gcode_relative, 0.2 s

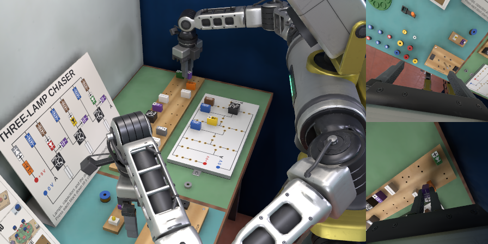R 388 -556 846, 0 -1 -100, -57 -82 0, 15. L 408 206 1006, 0 0 -100, 0 -100 0, 110. Base. Camera 256 757 1704, 8 -77 -64, -99 -12 1

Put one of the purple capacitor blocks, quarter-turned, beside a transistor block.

T1 G91 G1 X-41.9 Y18.8 Z0.4 A0.1 B0.0 C-17.4 S0.0
